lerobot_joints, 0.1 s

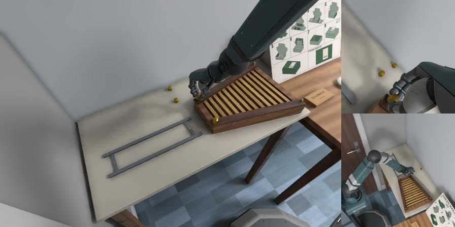R joints -5 44 109 -10 0, 626 61 80, 0 0 -100, 100 8 0, 9, tips 14 34 124, 24 59 125, 6 57 126. Torso joints 686. Base. Camera 222 357 594, 58 -25 -78, -49 -87 -9
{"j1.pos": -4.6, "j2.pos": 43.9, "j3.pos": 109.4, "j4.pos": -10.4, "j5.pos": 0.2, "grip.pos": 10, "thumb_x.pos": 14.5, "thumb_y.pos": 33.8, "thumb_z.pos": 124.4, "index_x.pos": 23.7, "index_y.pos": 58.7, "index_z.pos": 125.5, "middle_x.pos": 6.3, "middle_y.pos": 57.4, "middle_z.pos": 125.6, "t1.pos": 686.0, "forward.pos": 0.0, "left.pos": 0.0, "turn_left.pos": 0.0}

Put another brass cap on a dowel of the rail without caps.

{"j1.pos": -4.6, "j2.pos": 44.9, "j3.pos": 109.0, "j4.pos": -10.8, "j5.pos": 0.1, "grip.pos": 0, "thumb_x.pos": 14.6, "thumb_y.pos": 42.4, "thumb_z.pos": 122.1, "index_x.pos": 23.4, "index_y.pos": 54.5, "index_z.pos": 123.9, "middle_x.pos": 6.2, "middle_y.pos": 52.8, "middle_z.pos": 123.7, "t1.pos": 686.0, "forward.pos": 0.1, "left.pos": 0.0, "turn_left.pos": 0.0}
